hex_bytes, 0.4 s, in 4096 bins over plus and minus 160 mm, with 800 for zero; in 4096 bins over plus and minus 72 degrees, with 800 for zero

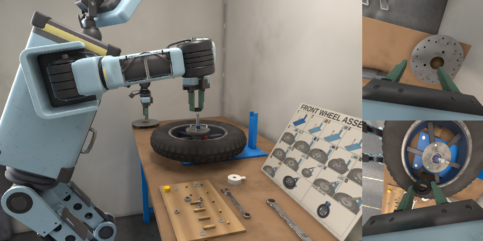R 58 207 1033, 0 100 -1, 71 1 71, 43. L -227 363 1585, -3 100 5, -25 -6 97, 78. Base. Camera 449, 0 25 97, 100 2 0

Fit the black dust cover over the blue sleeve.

A05A8766F809801810A3E8008008008008008004B7800800800
